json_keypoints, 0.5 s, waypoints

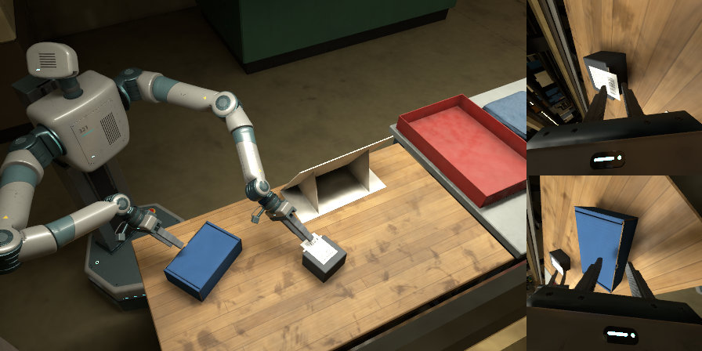R 575 -131 116, 52 29 -81, -84 -1 -55, 56. L 946 168 88, 75 9 -65, -66 15 -74, 35. Base. Camera 1311 -591 1348, -39 54 -74, 83 56 -3
{"right": {"points": [512.2, -165.1, 213.0, 606.4, -130.2, 137.2, 542.7, -131.3, 95.7]}, "left": {"points": [855.1, 157.5, 166.3, 927.7, 172.3, 68.1, 963.6, 164.0, 108.6]}, "base": [0.0, 0.0, 0.000]}

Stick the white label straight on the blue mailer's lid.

{"right": {"points": [511.9, -165.0, 213.2, 606.1, -130.1, 137.3, 542.5, -131.2, 95.8]}, "left": {"points": [860.8, 157.9, 160.8, 933.8, 172.6, 62.8, 969.6, 164.3, 103.5]}, "base": [0.1, 0.0, 0.000]}
